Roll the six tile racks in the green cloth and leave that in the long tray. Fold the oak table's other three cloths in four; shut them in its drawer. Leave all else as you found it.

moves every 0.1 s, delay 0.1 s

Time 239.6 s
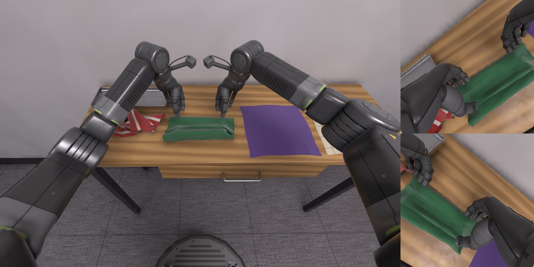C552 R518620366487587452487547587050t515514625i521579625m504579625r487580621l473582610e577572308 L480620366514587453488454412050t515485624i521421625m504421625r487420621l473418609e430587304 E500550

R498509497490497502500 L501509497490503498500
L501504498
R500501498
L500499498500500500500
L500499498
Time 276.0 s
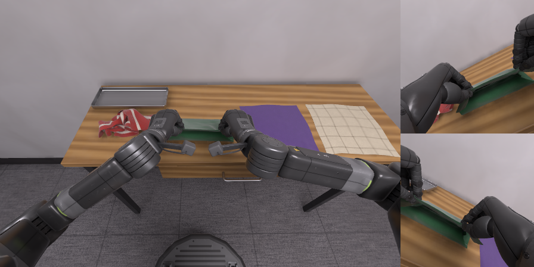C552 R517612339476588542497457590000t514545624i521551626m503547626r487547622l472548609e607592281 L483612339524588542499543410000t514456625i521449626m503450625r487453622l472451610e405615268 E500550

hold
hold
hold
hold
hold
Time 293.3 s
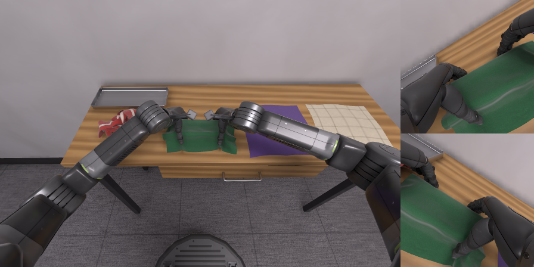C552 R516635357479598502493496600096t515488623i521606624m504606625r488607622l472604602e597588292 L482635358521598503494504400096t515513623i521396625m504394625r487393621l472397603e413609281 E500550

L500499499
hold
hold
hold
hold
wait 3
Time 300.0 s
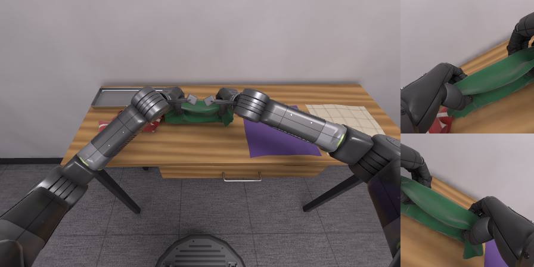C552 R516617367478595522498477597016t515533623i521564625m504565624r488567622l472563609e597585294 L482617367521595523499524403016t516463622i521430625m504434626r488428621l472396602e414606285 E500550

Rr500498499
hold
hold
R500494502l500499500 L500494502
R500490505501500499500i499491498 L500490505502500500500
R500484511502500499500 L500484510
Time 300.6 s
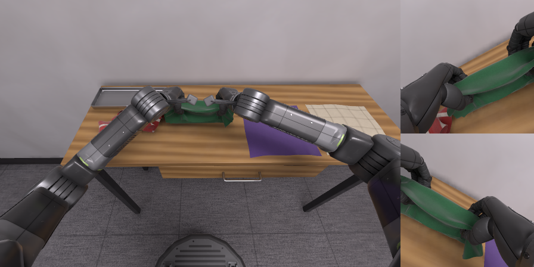C552 R516616367478595522498477597016t515533623i521564625m504564624r488564621l472562609e597584294 L482617368521595523499524403016t516463622i521430625m504434626r488429621l472396602e415605286 E500550

R499483514502500499500m500497500 L500482514503500500500
R499483518502500500500t502514495i500490497 L500482517503499499500
R499486519502501500500e494492508 L500486519503499499500m500506498
R500489520502501500500t502515496m500497499e493493508 L500489520503500500500e505490511
R500491521502500500500e492493508 L500491521503500500500e505489511
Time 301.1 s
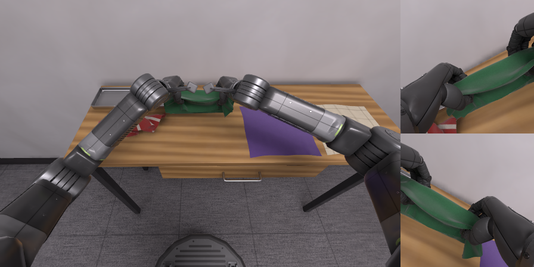C552 R516610375479594526498473596016t515533623i521564625m504564625r488564621l472561609e594580298 L482610376522594527500527404016t516463622i521430625m504434626r488429621l472396602e417601291 E500550

R499494522502500500500e491495507 L500493522503500500500
R500494523502500500500t502516495i499490497m501496499l500499500 L500495523
R499496520502500500500 L500496521502499500500
R500497515 L500497515
R500498507 L500497508
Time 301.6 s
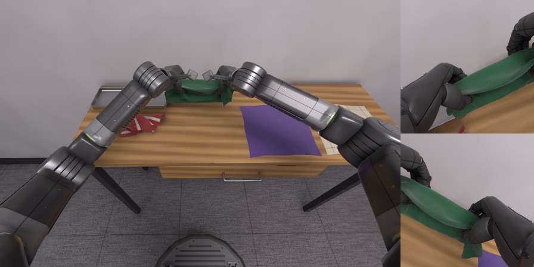C553 R516608386479593529498470595016t515533624i521564625m504564625r488564621l472560609e590578301 L482608387521593529500530405015t516462622i521430624m504434626r488429621l472396602e421597295 E500550

Ri500489497
R500498499
Rm500496499l500499500
Lm500506498
hold
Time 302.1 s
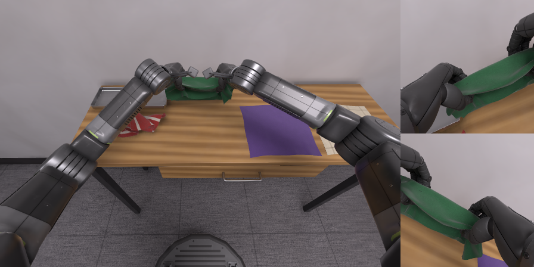C553 R516607388478593529498470595014t515533624i521562625m505563625r488564621l472560609e589578301 L482607388521593530500530405015t516462622i521431624m504434625r488429621l472396602e421597296 E500550

Rt502516495
B500501500
hold
Ri499490497m500496499 B501502500
B501503500
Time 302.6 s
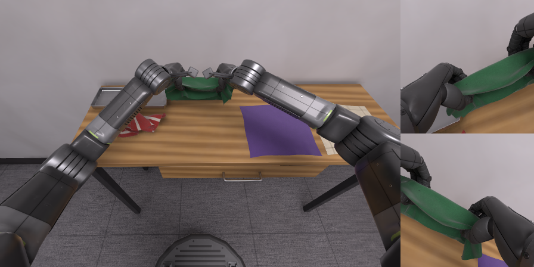C553 R516608388478593529498470595014t515533624i521562625m505563625r488564621l472559609e589578301 L482607388521593530500530405015t516462622i521431624m504434625r488429621l472396602e421597296 E500550

Rl500499500 B501505500
B501505500
B502506500
B502506500
B502507500
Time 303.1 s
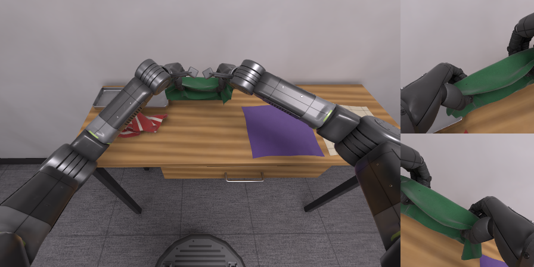C553 R516608388478593529498470595014t515533624i521562625m505562625r488564621l472558609e589578301 L482607388521593530500530405015t516462622i521431624m504434625r488429621l472396602e420597296 E500550

Rt502517494 B502507500
B502508500
B502509500
B502509500
B502509500
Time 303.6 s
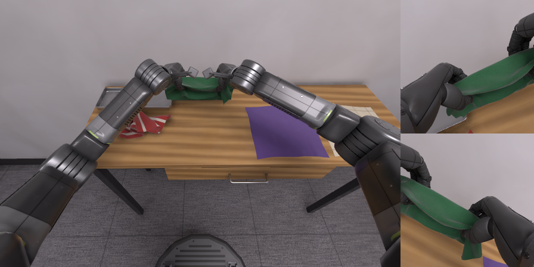C553 R516608387478593529498470595014t515533624i521562625m505562625r488564621l472558609e589578301 L482607388521593530500530405015t516462622i521431624m504434625r488429621l472396602e421597295 E500550

B502510500
B503510500
B503510500
B503511501
B502511500
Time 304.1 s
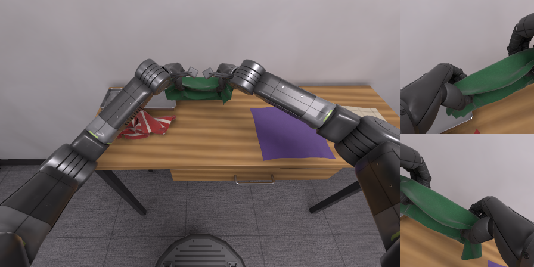C553 R516608388478593529498470595014t515533624i521562625m505562625r488564621l472558609e588578301 L482607388521593530500530405015t516462622i521431624m504434625r488429621l472396602e420597296 E500550

B503511500
B503511500
B503511500
B502511500
B503511500
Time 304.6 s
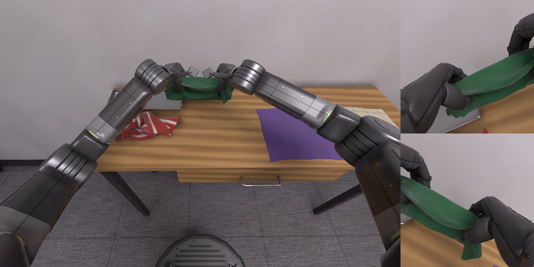C553 R516608387479593529498470595014t515533624i521562625m505562625r488564621l472558609e589578301 L482607388521593530500530405015t516462622i521431624m504434625r488429621l472396602e420597295 E500550

B503510500
B503510500
B502510500
B502510500
B502509500
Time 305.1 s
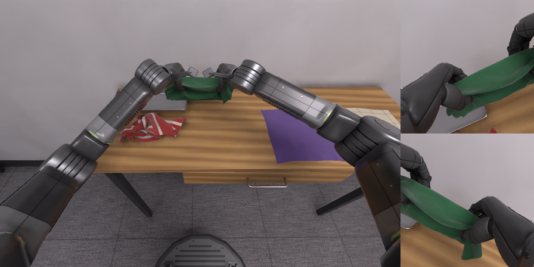C553 R516608387478593529498470595014t515533624i521562625m505562625r488564621l472558609e589578301 L482607388521593530500530405015t516462622i521431624m504434625r488429621l472396602e421597295 E500550

B502508501
B502508501
B502508500
B502507499
B502506500
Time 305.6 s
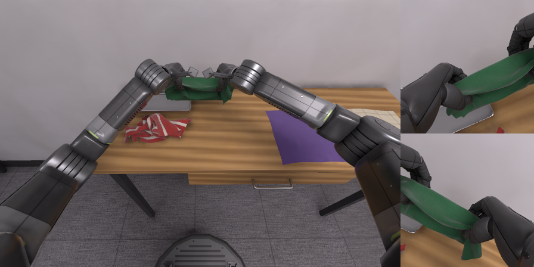C553 R516608388479593529498470595014t515533624i521562625m505562625r488564621l472558609e589578301 L482607388521593530500530405015t516462622i521431624m504434625r488429621l472396602e421597296 E500550

B502506500
B501505500
B501504500
B501503500
B501503500
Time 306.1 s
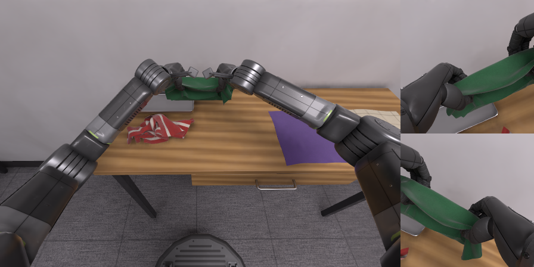C553 R516608387479593529498470595014t515533624i521562625m505562625r488564621l472558609e589578301 L482607388521593530500530405014t516462622i521431624m504434625r488429621l472396602e421597296 E500550

hold
hold
hold
B500501500
B500502500
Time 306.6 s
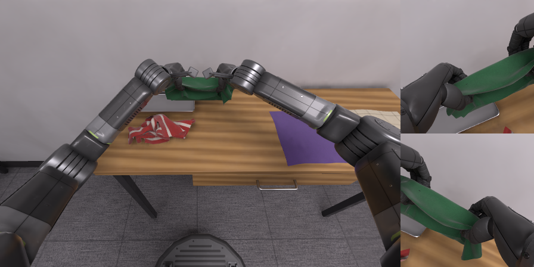C553 R516608387479593529498470595014t515533624i521562625m505562625r488564621l472558609e589578301 L482607388521593530500530405014t516462622i521431624m504434625r488429621l472396602e421597295 E500550

B501503500
B501503500
B501504500
B501505500
B502506500
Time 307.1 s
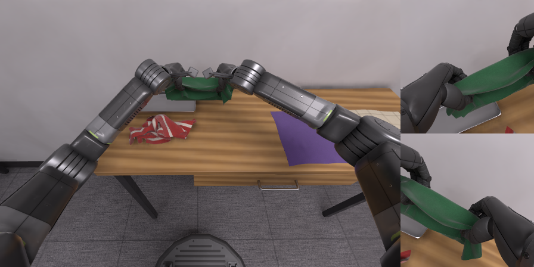C553 R516608388478593529498470595014t515533624i521562625m505562625r488564621l472558609e589578301 L482608388521593530500530405014t516462622i521431624m504434625r488429621l472396602e420597295 E500550

B502507500
B502507500
B502508500
B502508500
B502509500
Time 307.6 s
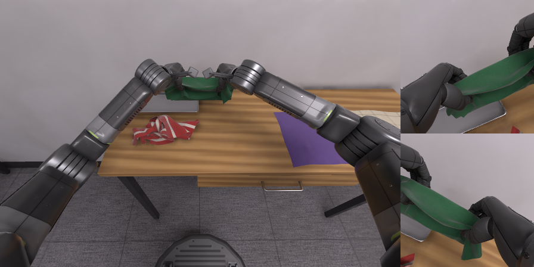C553 R516608388478593529498470595014t515533624i521562625m505562625r488564621l472558609e589578301 L482607388521593530500530405014t516462622i521431624m504434625r488429621l472396602e420597296 E500550

B502510501
B503510501
B503510500
B503510500
B502511500
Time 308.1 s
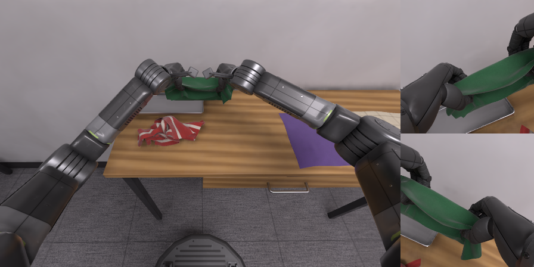C553 R516608388479593529498470595014t515533624i521562625m505562625r488564621l472558609e589578301 L482607388521593530500530405014t516462622i521431624m504434625r488429621l472396602e420597296 E500550

B503511500
B503511500
B503511500
B502511500
B503510500
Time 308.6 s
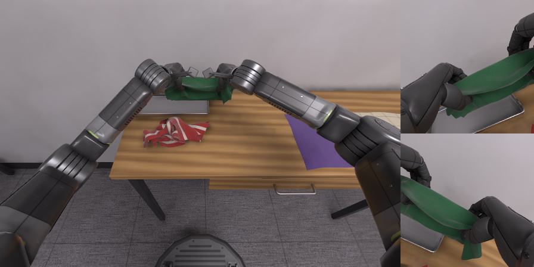C553 R516608388478593529498470595014t515533624i521562625m505562625r488564621l472558609e589578301 L482607388521593530500530405014t516462622i521431624m504434625r488429621l472396602e420597295 E500550

B503510500
B503510500
B502510500
B502509500
B502509500
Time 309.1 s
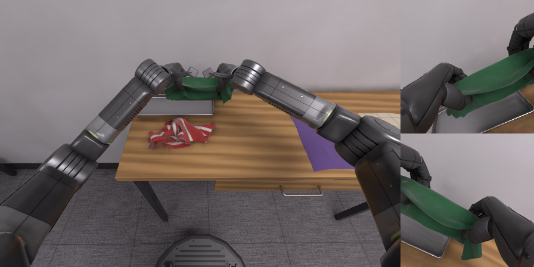C553 R516608387479593529498470595014t515533624i521562625m505562625r488564621l472558609e589578301 L482607388521593530500530405014t516462622i521431624m504434625r488429621l472396602e421597295 E500550

B502509500
B502508500
B502507500
B502506500
B501505500
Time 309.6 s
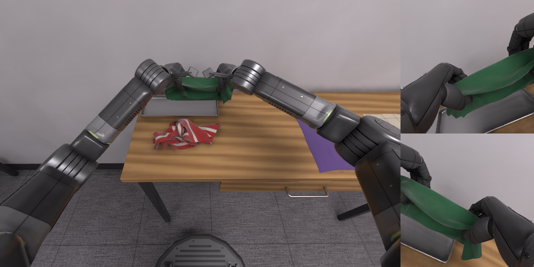C553 R516608387479593529498470595014t515533624i521562625m505562625r488564621l472558609e589578301 L482607388521593530500530405014t516462622i521431624m504434625r488429621l472396602e421597296 E500550

B501504500
B501504500
B501503500
B501502500
B500501501
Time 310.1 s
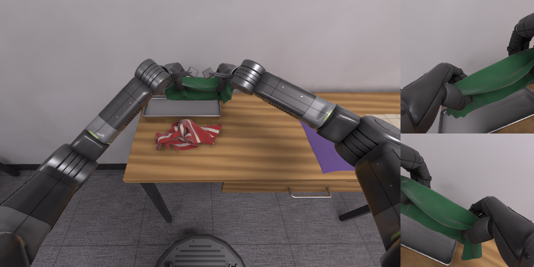C553 R516608387479593529498470595014t515533624i521562625m505562625r488564621l472558609e589578301 L482607388521593530500530405014t516462622i521431624m504434625r488429621l472396602e421597295 E500550

hold
B500501500
B501502499
B501504500
B501505500
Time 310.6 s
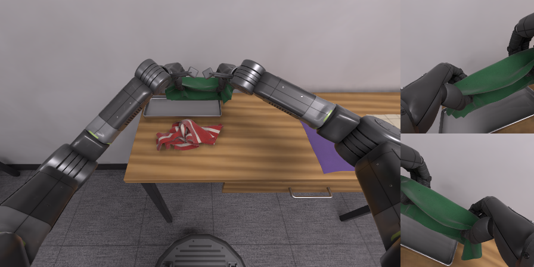C552 R516607388478593529498470595014t515533624i521562625m505562625r488564621l472558609e589578301 L482607388521593530500530405014t516462622i521431624m504434625r488429621l472396602e420597296 E500550

B501505500
B502506500
B502507500
B502509500
B502509500
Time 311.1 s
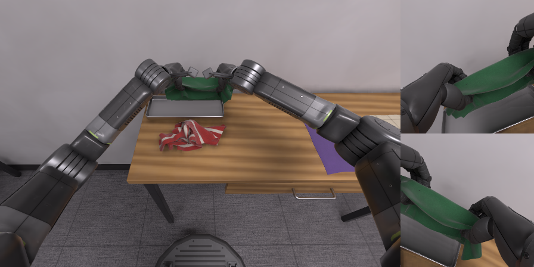C553 R516608388478593529498470595014t515533624i521562625m505562625r488564621l472558609e589578301 L482607388521593530500530405014t516462622i521431624m504434625r488429621l472396602e420597296 E500550

B503510500
B503510500
B503510500
B502510501
B503511500
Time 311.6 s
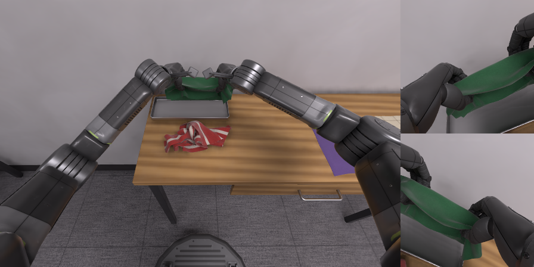C553 R516608388479593529498470595014t515533624i521562625m505562625r488564621l472558609e589578301 L482607388521593530500530405014t516462622i521431624m504434625r488429621l472396602e420597295 E500550

B503511500
B503510500
B502510501
B502510500
B502509500
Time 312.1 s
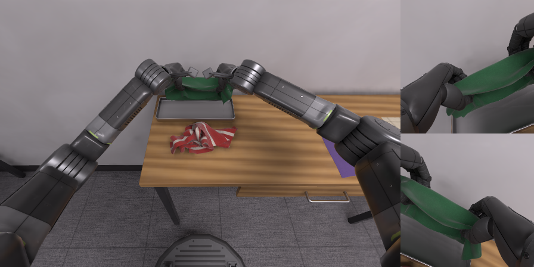C553 R516608387479593529498470595014t515533624i521562625m505562625r488564621l472558609e589578301 L482608388521593530500530405014t516462622i521431624m504434625r488429621l472396602e420597295 E500550

B502508500
B502507500
B502506500
B501505500
B501504500
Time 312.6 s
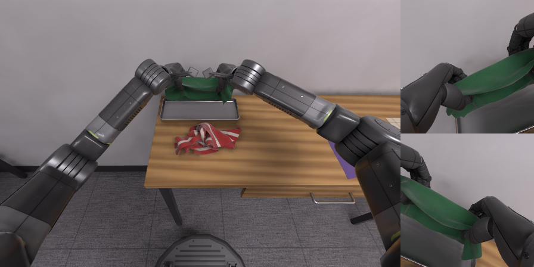C553 R516608387479593529498470595014t515533624i521562625m505562625r488564621l472558609e589578301 L482607388521593530500530405014t516462622i521431624m504434625r488429621l472396602e421597295 E500550

hold
B501501500
hold
hold
hold
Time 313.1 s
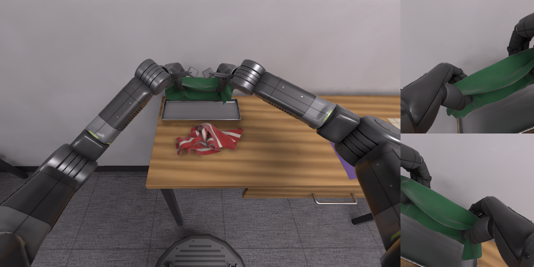C553 R516608387479593529498470595014t515533624i521562625m505562625r488564621l472558609e589578301 L482607388521593530500530405014t516462622i521431624m504434625r488429621l472396602e421597295 E500550

hold
R500499499 L500499499
R501501500 L500502500
R501504501 L501504501
R501505502 L501505502
R501505502 L501504502
R501504501500501500500 L501504501
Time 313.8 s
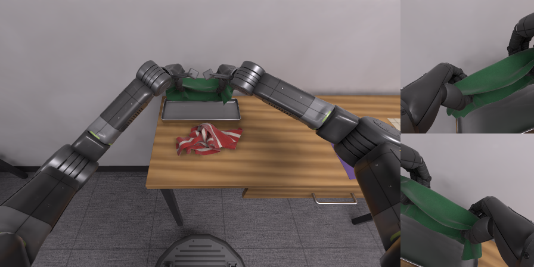C553 R516609388479593529498470595014t515533624i521562625m505562625r488564621l472558609e589579301 L482609389521593530500530405014t516462622i521431624m504434625r488429621l472396602e421597295 E500550

R501504501 L501504501
R501504501 L501504501
R501504501500500501500 L501505501
R501505501 L500505501
R501504501 L500505501
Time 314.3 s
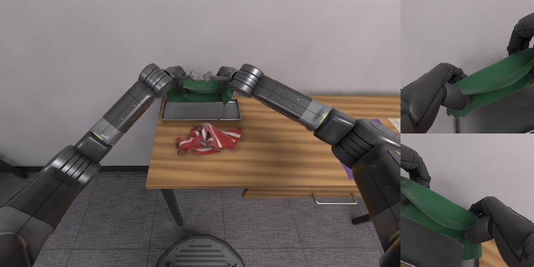C553 R517612390478593529499470595014t515533624i521562625m505562625r488564621l472558609e588581301 L483612390521593530500530405014t516462622i521431624m504434625r488429621l472396602e423598295 E500550

R500504501 L500504501
R500504501 L500504501
R500505501 L500504501
R501504500 L500505501
R500505500 L500505501
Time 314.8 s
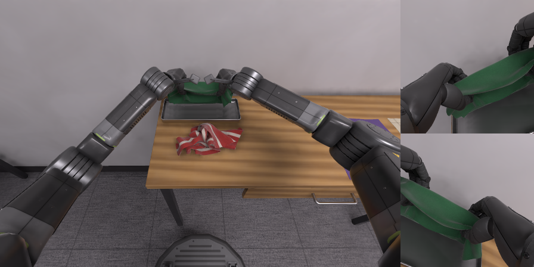C553 R517615391478593529499470595014t515533624i521562625m505562625r488564621l472558609e588582300 L483615391521593530500530405014t516462622i521431624m504434625r488429621l472396602e423599295 E500550

R500505500501501500500 L500505501
R500505501 L500504500
R500504501 L500504500
R500504501 L500505500
R500505500 L500505501m500506498
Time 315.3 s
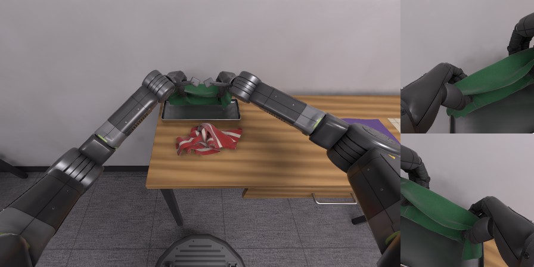C553 R517618392478593530500469595014t514533624i521561625m505562625r488564621l472558609e587584300 L483618392521593530500530405014t516462622i521431624m504434625r488429621l472396602e424600294 E500550

R500505500 L500505501
R500504500 L500504500
R500504500 L500504500
R500505500 L500504500
R500505500 L499504500
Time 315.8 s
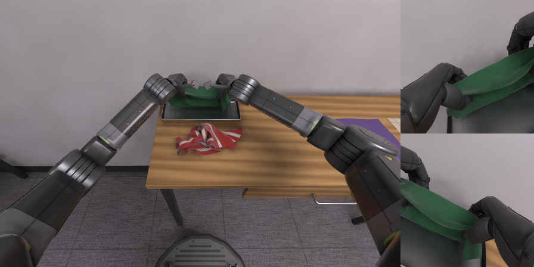C553 R517621392478593530500469595014t514533624i521561625m505562625r488564621l472558609e586585300 L483621393521593530500530405014t516462622i521431624m504435625r488429621l472396602e425601294 E500550

R500505500 L499505500
R500505500 L499505500
R500505499 L500505500500500500500
R500505499499500500500 L500506499
R500505498 L500506499499501500500
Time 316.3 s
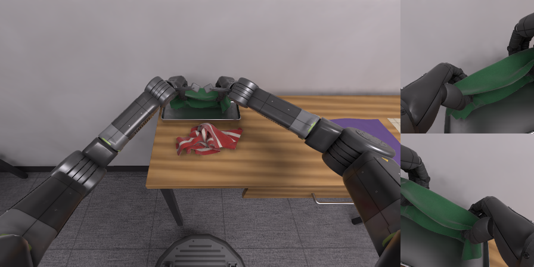C552 R517624393478593530500469595014t514533624i521561625m505562625r488564621l472558609e585586300 L483624393521593530500530405014t516462622i521431624m504435625r488429621l472396602e425602294 E500550

R500505497498499500500 L499505498498501500500
R499505496497499500500 L499506497
R500505496497499500500 L499506496497500500500
R500499501500500500500 L500499500500500500500
R500499502t501510497i500493498m500496499r500501501 Lt500499500i500498500m500507498
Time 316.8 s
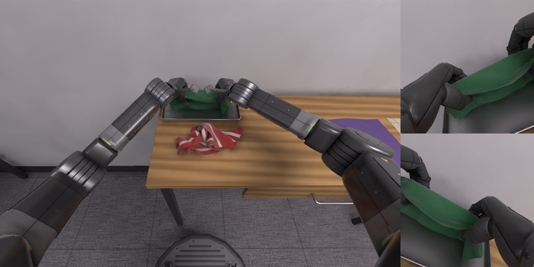C552 R517626392478594527499472596014t515534624i521562625m504564625r488564621l472558609e585586300 L483625392522594527499528404013t516460621i521433624m504432626r488429621l472396602e425602294 E500550

Rt500505499i500495499m500497499 Lt499503502i500497501m500506499r500499501
Lt500501501i500498501
Lt500499500
Rr500499500 Lt500495498i500502499m500505498r500501500
R500500499499500500500 Lt500494498i500503499m500506498
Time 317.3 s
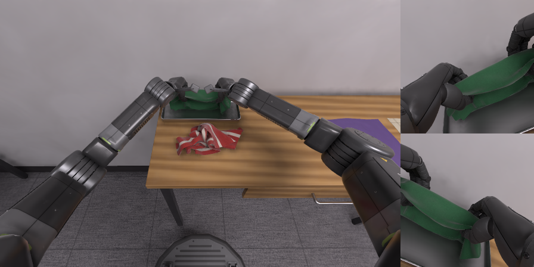C552 R517625393478593528499471596014t515533624i521562625m504563625r488565622l472558609e585586300 L483625393522593528499529404016t516463623i521430625m504435626r488428622l472396602e425601294 E500550

R500501498 L500500498t500493498r500502499
R500501497 L500500496501499500500t501492498i500502500
R500501495501501499500 L500500494t501493498
R500501493 L500501493501499499500t500497499i500499500m500506498
R499501493 L499501494t500496499i500501500
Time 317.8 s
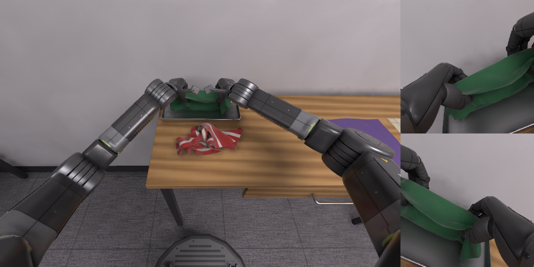C552 R517626391479594528500471596014t515534624i521562626m504563625r488564621l472558609e585587299 L483625391522593529500530405014t516462623i521432624m504434626r488430621l472396602e424603292 E500550

R500501493 L499500494t500495499
R500499493 L500500494t500494498i500502500m501505498
R500500493 L500501493t501492497i500503499m501506498
R500501494i499495499 L500502494499500500500t501491497m501507498
R500503494499499500500 L500503494t501490496i500504499
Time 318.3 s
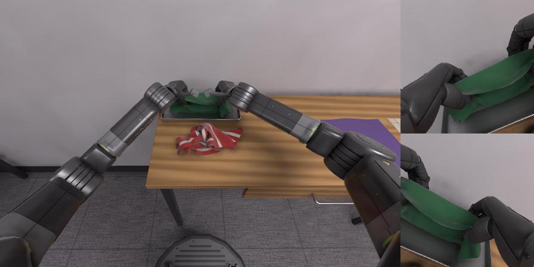C552 R517626389479594528500471596014t515534624i521562626m504563625r488564621l472558609e587588298 L483626389522593530500530405013t516462623i521432624m504435626r488430621l472396602e423604291 E500550

R500504494498499500500 L500504495498500500500
R500505494t501506498 L500504495498500500500
R500505495498500500500t501507498i500493498r500499500 L500504496498500500500
R500506496498500500500t501508498
R500499502500500500500t501509497i500491497m500496499 L500499501500500500500
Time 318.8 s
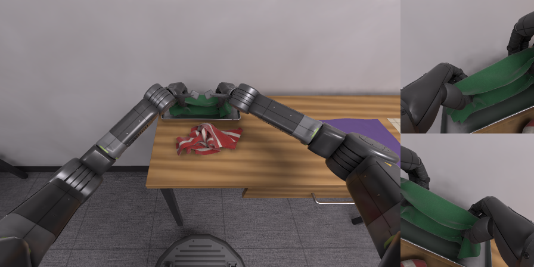C552 R517627387478594526499473596013t515535624i521563626m504564625r488564621l472558609e588588298 L483627387522594527500528404016t516462622i521432624m505432627r488430621l472396602e423605291 E500550

Rt501510497r500499500
Rt501511497i500490497
R499498499500500500500t501512496m500496499r500499500
Rt501513496i499490497r500498500
Rt502515495
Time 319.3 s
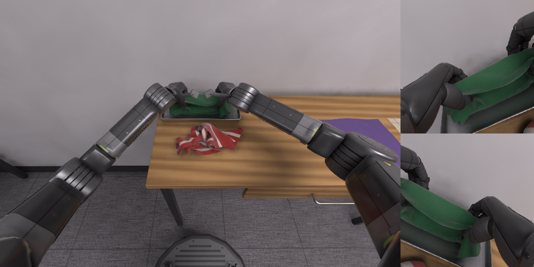C552 R517627387478594526499473596013t515535624i521562626m504563625r488563622l472558609e587588298 L483627387522594527500528404014t516462622i521432624m505434627r488430621l472396602e423604291 E500550

R500499500i499489497m500495499r500498499
R500499500499500500500r500498499 L500499500499500500500
R500499500497499500500t502516495 L500499500497501500500
R500499499494499500500l500499500 L500498499494501501500
R500498499492498500500i500489496m500495498 L500498499492502501500
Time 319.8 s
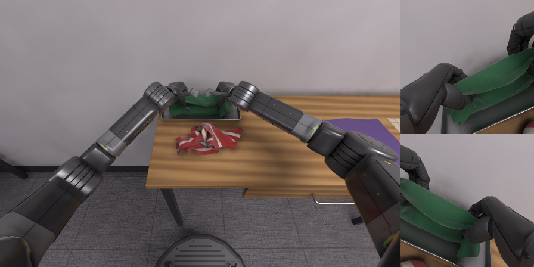C552 R517627388478595524498475597012t515535624i521562626m504562625r488561621l472558609e587587298 L483627388522594525499526403014t516462622i521432624m505434627r488430621l472396602e423604291 E500550

R500498498491498499500t502517494 L500497499491502501500
R500497498491498499500 L500497498491502500500
R499498498491498499500 L500497498490502501500
R499497498490498500500 L500498498490502501500
R499498498490498500500 L500498498490502501500
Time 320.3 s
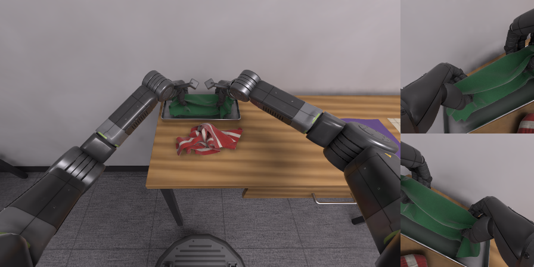C553 R517626386479598507495492600012t516535624i521561626m504562625r488561621l472557609e584582302 L483626386521598507495508400012t516461622i521432624m505436626r488430621l472396602e425598296 E500550

R500498498490498500500 L500498498490502500500
R500498498491498499500 L500498498490502500500
R500498497491498499500 L500499498491502501500
R499499497490498499500 L500499497491502501500
R499499498490498499500 L500500497490502501500
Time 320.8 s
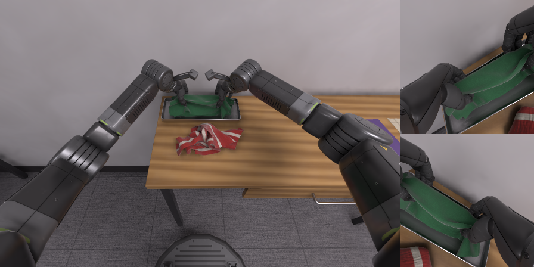C553 R517626385480598490492508599012t516535624i521561626m504562625r488560621l472557609e580579304 L483626385520598491491492401012t516461622i521432624m505436626r488430621l472396602e429593300 E500550

R499499498490497499500 L500500498490502501500
R500499499490497499500 L500500499490502501500
R500499500490497500500 L500500500490502501500
R500500500490498500500i499489497 L500501500490502500500
R500500500490498499500 L500501501490502500500
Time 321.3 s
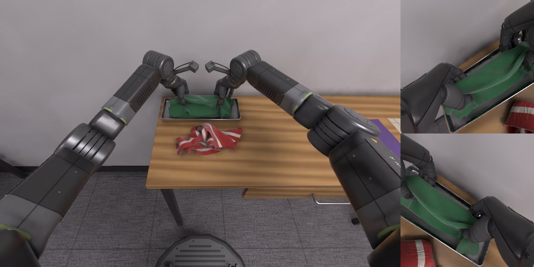C553 R517626384482595473488525596011t516535624i521561625m504561624r488560621l472557609e573576308 L483626384518595474488476404012t516461622i521432624m505436626r488430621l472396602e435586305 E500550

R499501500491498499500 L500502500490502501500
R499501501491498499500 L500502501491502501500
R500502500490498499500 L500503500491502501500
R500502500491498499500 L500503500491501501500
R499502499493498499500 L500503499493501501500
